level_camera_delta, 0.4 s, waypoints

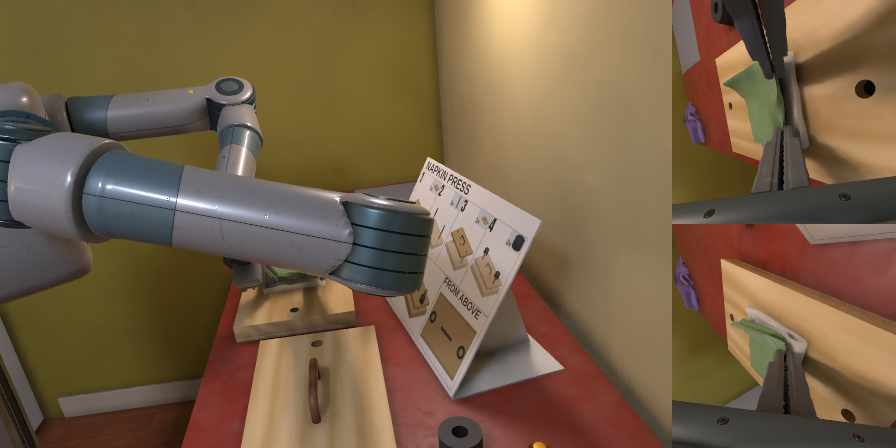R -117 493 1005, -37 68 64, 3 69 -72, 3. L -208 492 1001, 10 71 69, 3 69 -72, 3. Base. Camera 565, -5 36 93, 99 14 0

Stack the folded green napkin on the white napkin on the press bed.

R498501502498500500502 L499501501498500500497 B500500500
